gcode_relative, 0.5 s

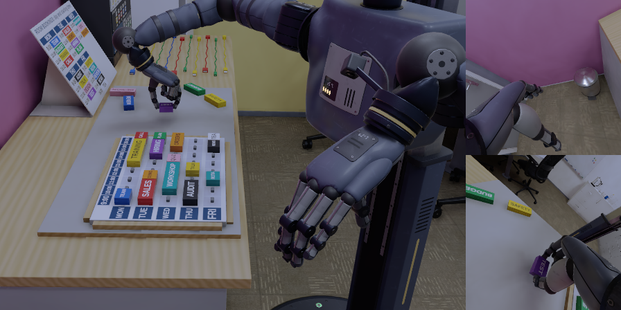R 264 -584 64, 0 -2 -100, -93 37 -1, 21, tips 15 22 124, 15 72 125, 7 45 63, -10 43 56, -22 41 51. L 440 360 276, 0 0 -100, -100 0 0, 96, tips 15 12 123, 21 -106 124, 4 -106 125, -13 -107 122, -28 -104 102. Base. Camera 790 743 638, -44 -77 -46, -88 48 3

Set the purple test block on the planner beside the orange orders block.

T1 G91 G1 X7.5 Y117.9 Z14.5 A0.2 B0.2 C-48.3 S6.0
